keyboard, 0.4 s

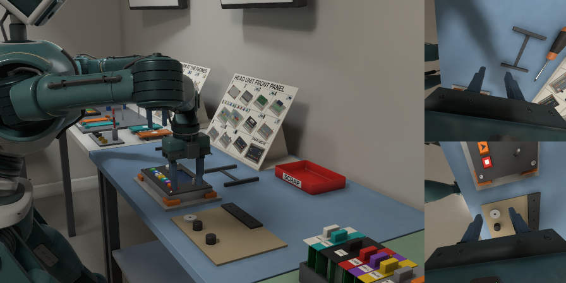R -65 414 1075, 0 100 1, 89 -1 46, 58. L -192 376 1550, 0 100 1, 87 0 50, 43. Base. Camera 507, 0 27 96, 100 0 0

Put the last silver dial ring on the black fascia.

R> d7 f35 s28
